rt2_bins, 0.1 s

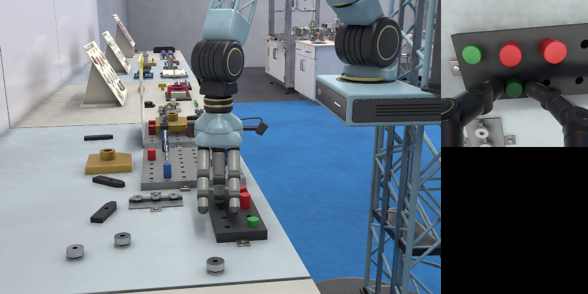R 487 383 44, 0 0 -100, 4 100 0, 27, tips 0 -27 176, 30 123 159, 0 24 178, -30 125 157. Base. Camera 522 1415 427, -4 -96 -27, -100 4 -1

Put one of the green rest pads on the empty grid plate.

0 128 128 128 128 128 128 226 128 128 128 128 128 128 128 128 128 128 128 128 128 128 128
